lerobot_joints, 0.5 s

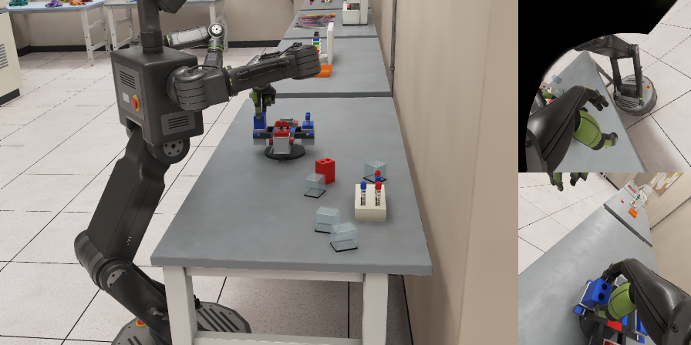R joints 99 20 -104 110 64 -50 56, 428 72 997, -1 3 -100, 67 74 1, 44, tips 15 16 124, 24 75 126, 6 75 125, -10 43 56, -22 41 51. L joints 88 67 -81 86 125 -109 -105, 386 361 1044, 0 -1 -100, 67 74 0, 55, tips 15 -12 124, 24 -81 125, 6 -82 126, -10 -40 66, -22 -39 59. Torso joints 452. Base. Camera -639 -1641 1606, 48 79 -38, 84 -54 -5
{"right_j1.pos": 99.2, "right_j2.pos": 19.9, "right_j3.pos": -103.7, "right_j4.pos": 110.3, "right_j5.pos": 64.2, "right_j6.pos": -50.2, "right_j7.pos": 55.9, "right_grip.pos": 45, "right_thumb_x.pos": 14.9, "right_thumb_y.pos": 16.3, "right_thumb_z.pos": 124.4, "right_index_x.pos": 23.5, "right_index_y.pos": 74.8, "right_index_z.pos": 125.6, "right_middle_x.pos": 6.2, "right_middle_y.pos": 75.1, "right_middle_z.pos": 125.2, "right_ring_x.pos": -10.2, "right_ring_y.pos": 42.7, "right_ring_z.pos": 55.6, "right_little_x.pos": -21.7, "right_little_y.pos": 41.4, "right_little_z.pos": 50.6, "left_j1.pos": 87.9, "left_j2.pos": 66.9, "left_j3.pos": -81.4, "left_j4.pos": 86.1, "left_j5.pos": 124.6, "left_j6.pos": -108.8, "left_j7.pos": -104.9, "left_grip.pos": 57, "left_thumb_x.pos": 15.2, "left_thumb_y.pos": -11.7, "left_thumb_z.pos": 124.4, "left_index_x.pos": 23.9, "left_index_y.pos": -81.4, "left_index_z.pos": 125.4, "left_middle_x.pos": 5.9, "left_middle_y.pos": -81.8, "left_middle_z.pos": 125.7, "left_ring_x.pos": -10.0, "left_ring_y.pos": -40.1, "left_ring_z.pos": 66.0, "left_little_x.pos": -21.7, "left_little_y.pos": -39.3, "left_little_z.pos": 59.3, "t1.pos": 452.3, "forward.pos": 0.0, "left.pos": 0.0, "turn_left.pos": 0.0}

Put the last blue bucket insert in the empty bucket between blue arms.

{"right_j1.pos": 95.7, "right_j2.pos": 19.0, "right_j3.pos": -106.1, "right_j4.pos": 109.3, "right_j5.pos": 58.8, "right_j6.pos": -48.6, "right_j7.pos": 58.1, "right_grip.pos": 30, "right_thumb_x.pos": 15.9, "right_thumb_y.pos": 34.4, "right_thumb_z.pos": 121.4, "right_index_x.pos": 22.7, "right_index_y.pos": 65.7, "right_index_z.pos": 124.2, "right_middle_x.pos": 6.5, "right_middle_y.pos": 66.0, "right_middle_z.pos": 123.3, "right_ring_x.pos": -10.3, "right_ring_y.pos": 42.9, "right_ring_z.pos": 55.2, "right_little_x.pos": -21.3, "right_little_y.pos": 41.3, "right_little_z.pos": 50.7, "left_j1.pos": 88.0, "left_j2.pos": 66.9, "left_j3.pos": -81.3, "left_j4.pos": 86.1, "left_j5.pos": 124.7, "left_j6.pos": -108.9, "left_j7.pos": -104.8, "left_grip.pos": 57, "left_thumb_x.pos": 14.5, "left_thumb_y.pos": -11.0, "left_thumb_z.pos": 124.4, "left_index_x.pos": 23.9, "left_index_y.pos": -82.0, "left_index_z.pos": 125.4, "left_middle_x.pos": 5.9, "left_middle_y.pos": -82.3, "left_middle_z.pos": 125.8, "left_ring_x.pos": -10.1, "left_ring_y.pos": -40.1, "left_ring_z.pos": 65.9, "left_little_x.pos": -21.5, "left_little_y.pos": -39.6, "left_little_z.pos": 59.0, "t1.pos": 451.0, "forward.pos": 0.0, "left.pos": 0.0, "turn_left.pos": 0.0}
